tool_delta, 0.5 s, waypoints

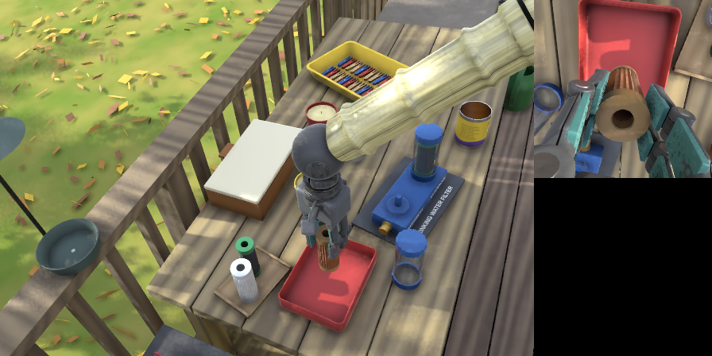R 13 734 537, 1 100 1, -76 0 65, 39. Base. Camera 889, -10 71 69, 99 14 0

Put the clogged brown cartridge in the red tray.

R506500562500501493491 B500500500
